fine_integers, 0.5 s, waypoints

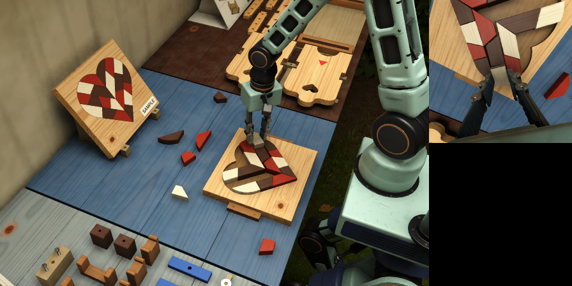R 382 -97 867, 0 0 -100, 71 71 0, 31. Base. Camera 138 769 1735, 28 -64 -71, -91 -41 1
38245,-9740,86715,-12020,-29005,11,3068,0,0,0

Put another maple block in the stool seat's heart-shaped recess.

38214,-9706,86034,-12013,-29009,6,2464,-8,10,1
